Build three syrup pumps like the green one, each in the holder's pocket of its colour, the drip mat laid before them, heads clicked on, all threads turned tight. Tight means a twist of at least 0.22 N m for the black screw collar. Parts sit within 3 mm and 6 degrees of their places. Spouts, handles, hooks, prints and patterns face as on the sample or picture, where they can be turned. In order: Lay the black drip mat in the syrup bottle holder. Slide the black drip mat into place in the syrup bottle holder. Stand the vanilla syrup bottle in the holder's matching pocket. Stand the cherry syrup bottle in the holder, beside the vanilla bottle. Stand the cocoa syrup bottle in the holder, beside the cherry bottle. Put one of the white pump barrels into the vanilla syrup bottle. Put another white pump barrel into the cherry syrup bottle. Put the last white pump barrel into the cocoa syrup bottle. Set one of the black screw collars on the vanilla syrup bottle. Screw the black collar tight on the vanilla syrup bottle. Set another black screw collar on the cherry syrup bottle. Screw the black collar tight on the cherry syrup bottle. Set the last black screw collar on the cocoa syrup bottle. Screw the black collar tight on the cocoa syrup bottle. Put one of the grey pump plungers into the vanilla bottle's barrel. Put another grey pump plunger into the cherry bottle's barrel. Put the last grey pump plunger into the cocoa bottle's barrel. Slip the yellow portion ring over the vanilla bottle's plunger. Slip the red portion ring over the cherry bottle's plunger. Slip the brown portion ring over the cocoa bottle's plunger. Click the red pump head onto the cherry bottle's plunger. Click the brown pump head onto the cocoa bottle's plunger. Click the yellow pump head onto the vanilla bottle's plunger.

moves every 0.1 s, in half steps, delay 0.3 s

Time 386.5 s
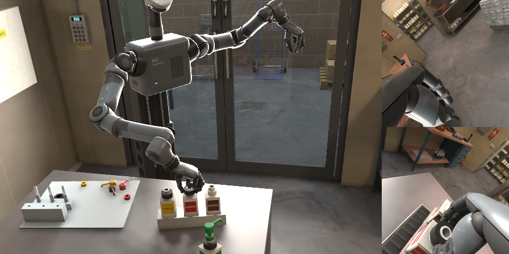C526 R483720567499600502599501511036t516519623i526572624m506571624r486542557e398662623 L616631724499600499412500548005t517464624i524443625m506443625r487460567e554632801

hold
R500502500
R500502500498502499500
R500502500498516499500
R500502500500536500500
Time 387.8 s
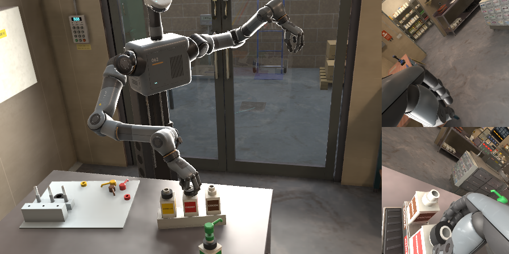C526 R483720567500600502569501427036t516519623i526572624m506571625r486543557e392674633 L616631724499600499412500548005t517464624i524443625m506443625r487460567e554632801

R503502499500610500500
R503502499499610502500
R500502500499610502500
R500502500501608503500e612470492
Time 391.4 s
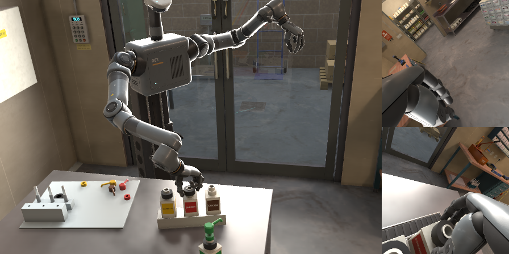C526 R482721567499600501576500565050t517514623i527579624m506580625r487540566e415657618 L616631724499600499412500548005t517464624i524443625m506443625r487460567e554632801

R498500499500500500500
hold
hold
R502498501
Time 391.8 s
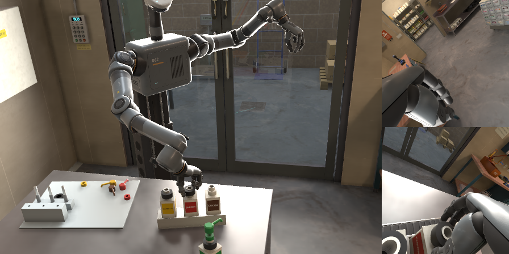C526 R482720567499600501567500574050t517514623i527579624m506580625r487540566e423653618 L616631724499600499412500548005t517464624i524443625m506443625r487460567e554632801

hold
Rt500505500i500496500m500495500
R499500497500502500500i500495500
R499500497500504500500t500505500m500494500
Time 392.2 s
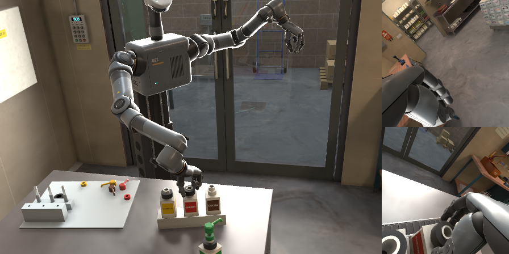C526 R483720567499600501567500574050t517514623i527579624m506580625r487540566e423653618 L616631724499600499412500548005t517464624i524443625m506443625r487460567e554632800

R501498498500506500500t500504500i500495500m500494500
R500500500500510500500t500499500i500496500m500497500
R500500500500522500500i500496500m500500499
R500500500500544500500t501509499i500498500m500495499
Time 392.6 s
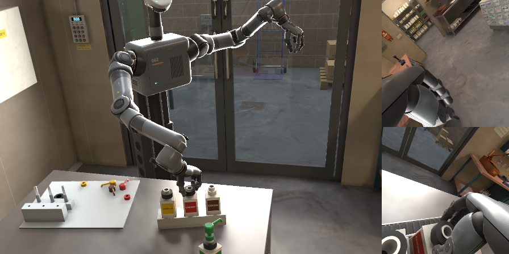C526 R482720567499600501569500573041t517518624i526575624m506575625r487540566e423653618 L616631724499600499412500548005t517464624i524443625m506443625r487460567e554632800

R497502501500574500500t502521496i500494499m500491497r500500497
R497502501500596500500t503530493i499490498m500486496
R497502501500604500500i499488497r500500497
R499504502500604500500t503528493i499486497m500485495r500500497
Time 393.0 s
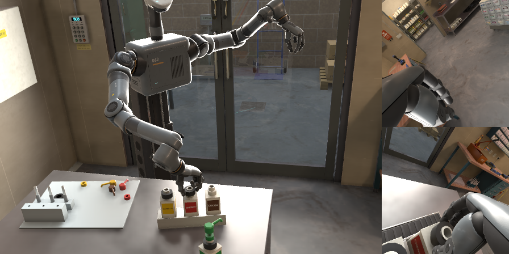C526 R483720566498600501585501553038t516518624i526573625m506573625r487540566e415657618 L616631724499600499412499548005t517464624i524443625m506443625r487460567e554632801

R501504503499600497500r500500497e444544546
R502504501498600499500
R500502500498604499500r500500497e499562549
R501502498498604499500
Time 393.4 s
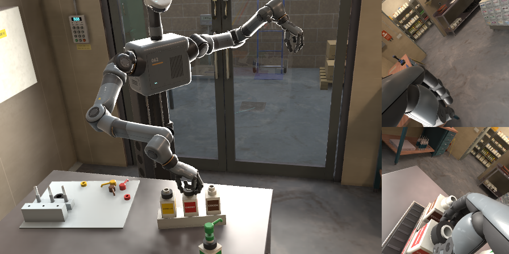C526 R482720567499600501598502481036t516520624i526572625m506573625r487540562e394664625 L616631724499600499412500548005t517464624i524443625m506443625r487460567e554632800

R501502498500606500500
R501502498499608502500r500501498
R501502498499606502500
R501502498499608502500
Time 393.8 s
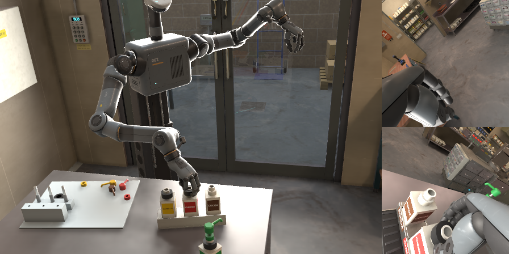C526 R483720567500600501558501419036t516520624i526572625m506573625r487540559e392676635 L616631724499600499412500548005t517464624i524443625m506443625r487460567e554632801

R501502498498608504500t504528492i499487497r500501499e604506504
R500502500498606504500
R498502499501606503500
R500502500501600503500
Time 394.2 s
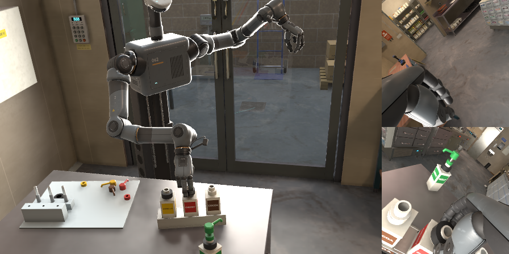C526 R483720567502600501483501401036t516520624i526572625m506572625r487541557e408684640 L616631724499600499412500548005t517464624i524443625m506443625r487460567e554632801

R499502502500582504500e586460486
R499502502500560504500
R497502501501532503500
hold
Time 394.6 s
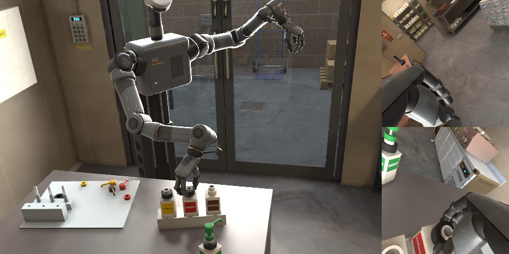C526 R483721567501600500421501439036t516520624i526572625m506573625r487542557e431680640 L616631724499600499412500548005t517464624i524443625m506443625r487460567e554632801

R499500502500500500500
R500500500
Rt503518496i499491498m500490497
R498502499500498500500t501504500i500498500m500498500
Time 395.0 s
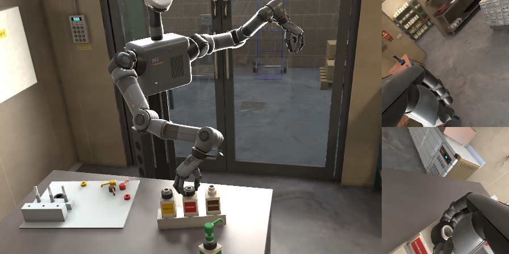C526 R482721567500600500410500456036t516520624i526572625m506573625r487542557e439675639 L616631724499600499412500548005t517464624i524443625m506443625r487460567e554632801

R498502499500492500500t500499500i500501500m500501500
R500502500500480500500t500499500i500502500m500502500
R500502500500462500500t499499500i500502500m500502500
R499500497500432500500t499498500i500502500m500502500
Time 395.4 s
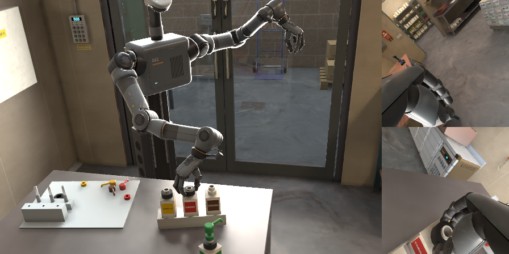C526 R482721567500600500411500455038t516518624i526573625m506573625r487542557e439676639 L616631724499600499412500548005t517464624i524443625m506443625r487460567e554632801

R498500499500406500500t500495500i500505500m500506500r500499502e398532501
R499500502500396500500m500505500r500499505
R499500502501394498500t501497500m500503500r500498506
R499498502501394498500t501500500r500499506e393494492
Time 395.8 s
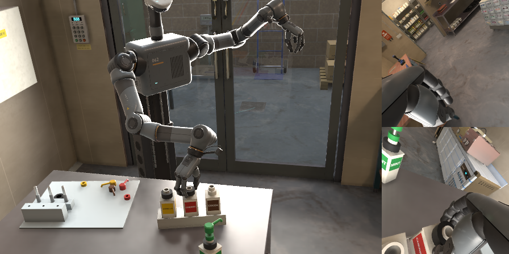C526 R483721566500600500434500425043t516516624i526575625m506576625r487542557e430680640 L616631724499600499412499548005t517464624i524443625m506443625r487460567e554632801

R500498500499394497500r500499505
R502500501501394498500t500501500r500500504
R500498500501394498500
R501496498501396498500
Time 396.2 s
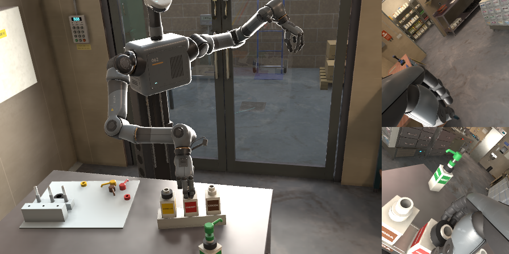C526 R482721567499600501507501400050t517513624i526579625m506580625r487540563e407682639 L616631724499600499412500548005t517464624i524443625m506443625r487460567e554632800

R499498497501396498500
R499498497501398498500
R499496497502398496500
R500496496502398496500
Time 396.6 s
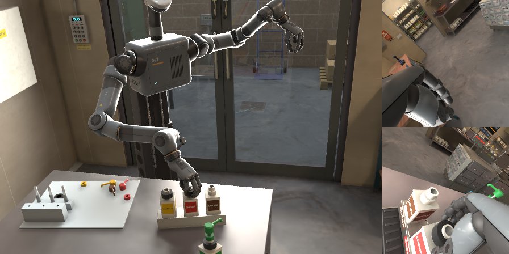C526 R483721567498600501575502434049t517514624i526579625m506580625r487540567e392675634 L616631724499600499412500548005t517464624i524443625m506443625r487460567e554632800

R502494496501400498500
R504494500503398499500
R504494500503398499500
R504494500503414499500
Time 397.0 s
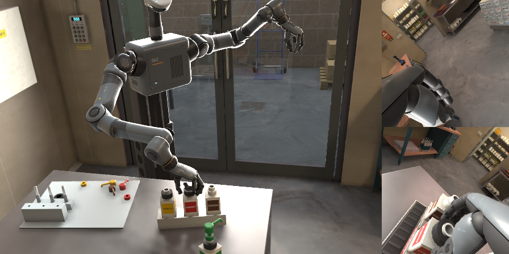C526 R482721567499600500600501503049t517514624i526579625m506580625r487540567e394663625 L616631724499600499412500548005t517464624i524443625m506443625r487460567e554632801

R502494501500434500500
R499496502500464500500
hold
hold
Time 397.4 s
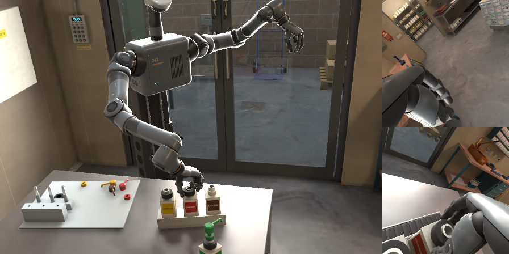C526 R483721567499600501576500565049t517514624i526579625m506580625r487540567e415656618 L616631724499600499412500548005t517464624i524443625m506443625r487460567e554632801

hold
hold
hold
Rt500505500i500495500m500495500
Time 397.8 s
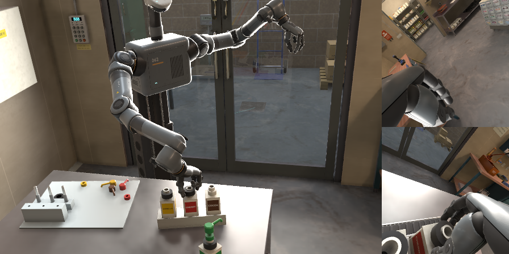C526 R482721567499600501569500572049t517514624i526579625m506580625r487540567e422654618 L616631724499600499412500548005t517464624i524443625m506443625r487460567e554632801

R502498501500502500500
R499498502500504500500t500505500i500495500m500494500
R499500502500510500500t500504500i499495500m500494500
R500500500500520500500t500499500i500499500m500494500
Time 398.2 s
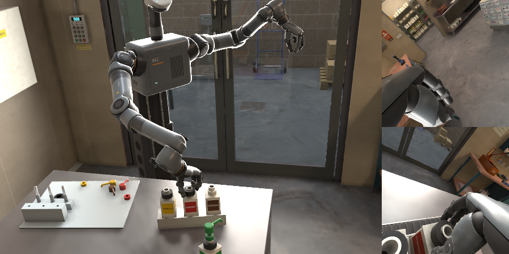C526 R482721567499600501569500572045t517516624i526577625m506577625r487540567e422654618 L616631724499600499412500548005t517464624i524443625m506443625r487460567e554632801

R500500500500536500500t500505499i500498499m500498499
R498502499500566500500t501517497i500493499m500494498r500500498
R497502501500592500500t503527493i499489497m500490496r500500497
R496502500500602500500t503528493i499487498m500488496e393526529
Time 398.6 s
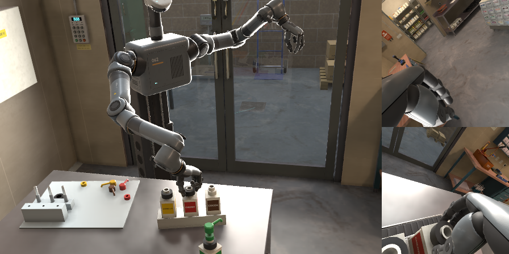C526 R483720567499600501577500564040t516516624i526574625m506572625r487540567e418655618 L616631724499600499412500548005t517464624i524443625m506443625r487460567e554632801

R497502501501602498500t503528493i499485497m500486496r500500497
R501502503501600498500r500500497e441542543
R502502501498600499500
R502502501498604499500m500486495r500500497e494560550
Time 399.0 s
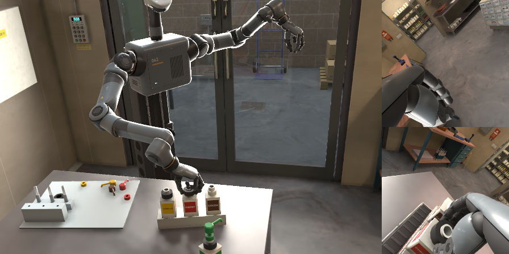C526 R482721566498600501600502502036t516520623i526574625m506573625r487540564e398662622 L616631724499600499412500548005t517464624i524443625m506443625r487460567e554632800

R502502501500606500500
R500502500499608502500
R501502498499608502500t504528492r500501498
R503502499499608502500
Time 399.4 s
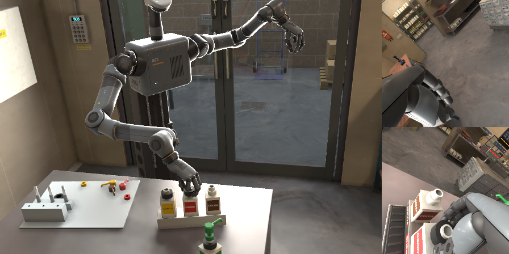C526 R482721567500600502575501434036t516520623i526573625m506572625r487540560e390671631 L616631724499600499412500548005t517464624i524443625m506443625r487460567e554632800

R503502499499608502500
R501502498498608504500r500501498
R499502497498610504500e610496500
R500502500501608503500
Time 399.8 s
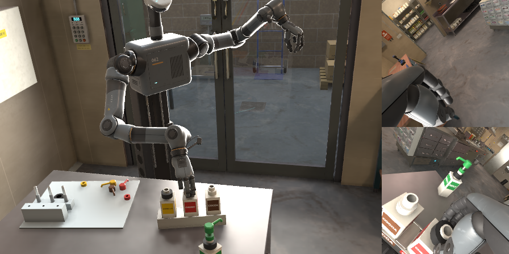C526 R482721567501600501506501400036t516520623i526573625m506572624r487541558e402682639 L616631724499600499412500548005t517464624i524443625m506443625r487460567e554632801

R500502500501606503500
R502502501501592503500e598456489
R499502502500572504500
R497502501501542503500
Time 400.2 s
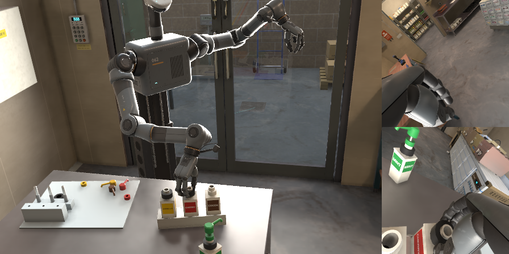C526 R482721566501600500433501426036t516520623i526573625m506572624r487542556e424682640 L616631724499600499412500548005t517464624i524443625m506443625r487460567e554632801

hold
Rt505528493r500501500
hold
Rt504524494i499488497m500489496
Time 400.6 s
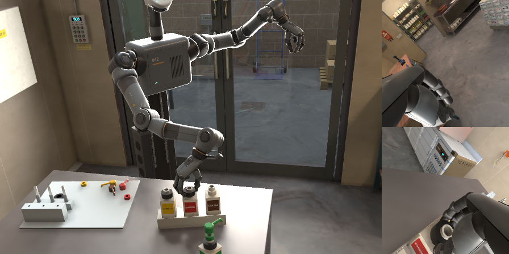C526 R482721567500600500408500462036t516520623i526573625m506572624r487542556e440674638 L616631724499600499412500548005t517464624i524443625m506443625r487460567e554632801

Rt501510498i500495499m500495499
R500502500499498502500t499500500i500501500m500501500r500499500
R500500500499486502500t499499500i500501500m500501500
R500500500500472500500t499499500i500502500m500502500
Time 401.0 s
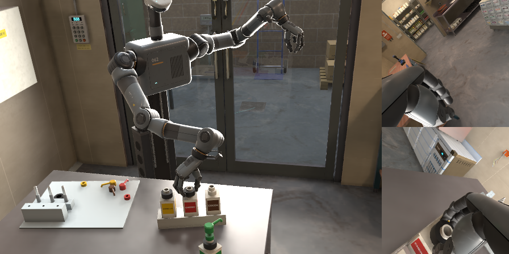C526 R482721567500600500408500462036t517520624i526573625m506572624r486543556e440674638 L616631724499600499412500548005t517464624i524443625m506443625r487460567e554632801

R500500500501442498500t500499500i500502500m500502500
R501500498500412500500t500496500i500504500m500504500e404538501
R499500502500394500500t500495500i500504500m500506500r500499505
R499500502500390500500t501497500r500500506
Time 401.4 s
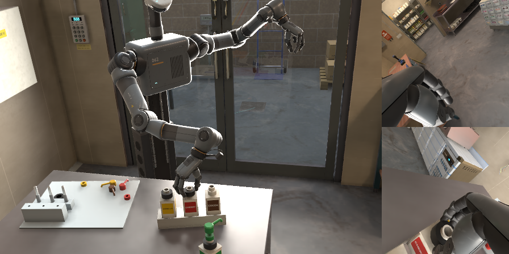C526 R483721567500600500415500448041t516517624i526575625m506574625r487542556e438676639 L616631724499600499412500548005t517464624i524443625m506443625r487460567e554632801

R499500502501390498500m500502500r500500507e385502495
R500500500501390498500r500499505
R500500500501390498500r500499504
R500498500501390498500r500499503
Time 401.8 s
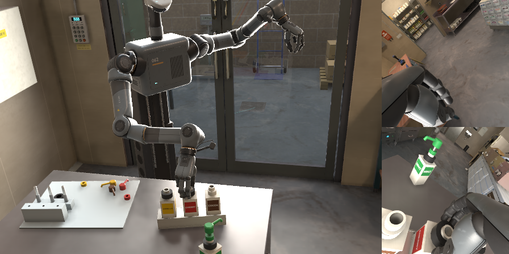C526 R482721567499600500475500403050t516513624i526579625m506580625r487541561e416683639 L616631724499600499412500548005t517464624i524443625m506443625r487460567e554632800

R500498500501390498500
R499498497501390498500
R499496497502394496500t500501500
R498496495502398496500
